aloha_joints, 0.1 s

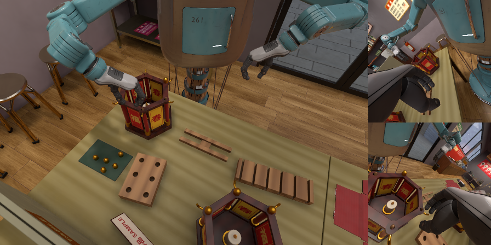R joints 58 59 -43 95 104 -84 -57, 452 -288 1017, -1 0 -100, 8 100 0, 28, tips 15 25 125, 24 69 125, 6 69 125. L joints 81 59 -75 125 102 -63 -30, 360 141 1033, 0 0 -100, 2 100 0, 30, tips 15 -25 125, 24 -69 125, 7 -69 125. Torso joints 342. Base. Camera 907 -156 1500, -60 6 -80, 7 100 3
[1.411, 1.022, -1.312, 2.176, 1.780, -1.102, -0.516, 0.31, 0.015, -0.025, 0.125, 0.024, -0.069, 0.125, 0.007, -0.069, 0.125, 1.012, 1.030, -0.755, 1.660, 1.816, -1.473, -0.987, 0.29, 0.015, 0.025, 0.125, 0.024, 0.069, 0.125, 0.006, 0.069, 0.125, 0.342, 0.000, 0.000, 0.000]

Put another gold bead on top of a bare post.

[1.411, 1.022, -1.313, 2.176, 1.780, -1.101, -0.517, 0.31, 0.015, -0.025, 0.125, 0.024, -0.070, 0.125, 0.007, -0.070, 0.125, 1.004, 1.024, -0.750, 1.570, 1.764, -1.410, -0.950, 0.30, 0.015, 0.025, 0.125, 0.024, 0.068, 0.125, 0.006, 0.069, 0.125, 0.342, 0.000, 0.000, 0.000]
